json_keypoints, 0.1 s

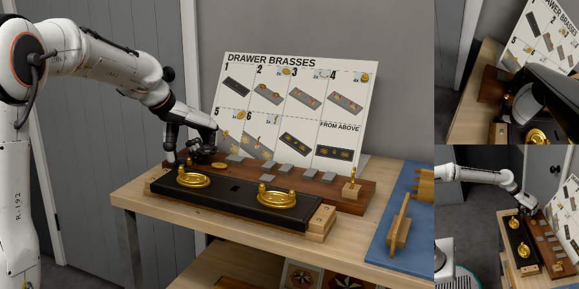R 663 109 24, 0 0 -100, 94 -35 0, 8, tips 24 45 155, 25 88 157, 9 62 105, -14 57 94, -30 55 85. Base. Camera -158 -458 471, 80 47 -37, 50 -87 -3
{"arm": {"points": [663.4, 109.9, 143.6, 650.0, 114.3, 23.6, 676.5, 104.6, 23.6], "thumb": [24.0, 45.3, 154.6], "index": [24.8, 87.7, 156.7], "middle": [9.1, 62.0, 105.4], "ring": [-14.2, 57.1, 94.1], "little": [-30.2, 55.3, 84.5]}, "base": [0.0, 0.0, 0.000]}

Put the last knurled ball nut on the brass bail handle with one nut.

{"arm": {"points": [663.4, 109.8, 142.9, 653.1, 113.0, 22.9, 673.1, 105.7, 22.9], "thumb": [24.0, 50.2, 154.6], "index": [24.8, 82.7, 156.7], "middle": [8.3, 62.0, 105.6], "ring": [-14.4, 57.5, 93.5], "little": [-29.7, 55.3, 84.0]}}
